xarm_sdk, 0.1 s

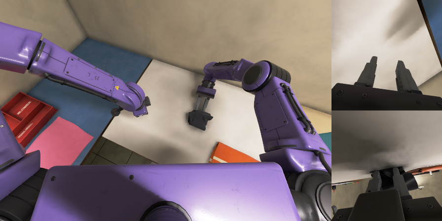R 441 -195 801, -77 27 -58, -33 -94 0, 28. L 403 99 900, 30 -4 -95, 92 26 28, 42. Base. Camera 113 -1 1460, 44 -1 -90, -2 -100 0
right.set_servo_cartesian([441.1, -195.5, 801.5, -180.0, 54.3, -19.3])
right.set_gripper_position(255)
left.set_servo_cartesian([403.4, 99.2, 900.0, 163.4, 6.7, 103.5])
left.set_gripper_position(377)
base.move(0.0, 0.0, 0.0)

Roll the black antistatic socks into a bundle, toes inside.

right.set_servo_cartesian([439.2, -194.5, 800.3, -179.9, 54.6, -19.2])
left.set_servo_cartesian([378.6, 30.4, 894.2, 170.4, 6.7, 116.4])
base.move(-0.1, 0.0, 0.0)
